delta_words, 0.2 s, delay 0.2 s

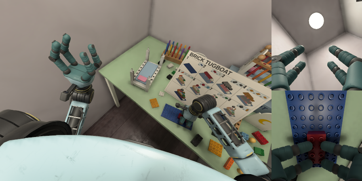R 297 637 184, 1 100 0, 46 -1 89, 12, tips 19 -14 108, 19 14 108, -19 15 108, -19 -15 108. L -149 166 221, 30 -95 7, 93 27 -26, 46, tips 19 31 131, 19 -31 131, -19 -31 131, -19 31 131. Base. Head 14 59. Camera 656, 0 86 51, 100 0 0

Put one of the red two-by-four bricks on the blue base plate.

R right 0 tipaway 0 open 4t500498500i500502500m500502500r500498500 L right 0 open 1t500501499i500500500m500500500r500500500 B500500500
